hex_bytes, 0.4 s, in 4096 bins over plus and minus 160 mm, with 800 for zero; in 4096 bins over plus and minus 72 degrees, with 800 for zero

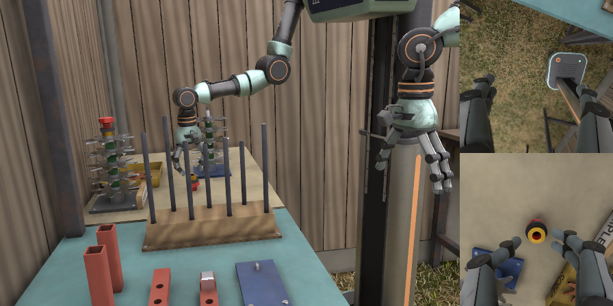R -147 346 1140, 1 100 0, -89 1 -45, 47, tips 0 -33 146, 12 31 146, -12 31 146. L 337 234 666, 0 100 0, -36 0 93, 126, tips 0 75 145, 12 -74 147, -12 -74 147. Base. Camera 422, -1 25 97, 100 5 0

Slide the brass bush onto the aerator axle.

8077FF8C68008008009E7800800800800800800800800800800800800800800800000800800800800800800800800800800800800
